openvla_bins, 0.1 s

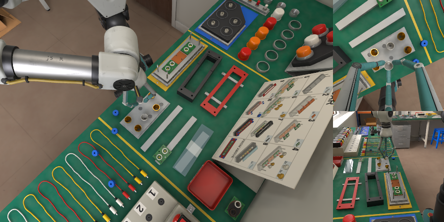R -102 -44 693, 1 36 93, -99 -16 7, 24, tips 0 -18 200, 16 9 199, -16 10 199. Base. Camera 1483, -1 -36 -93

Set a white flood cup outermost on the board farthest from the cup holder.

138 113 128 128 128 128 14 128 128 128 128 128 128 128 128 128 128 128 128
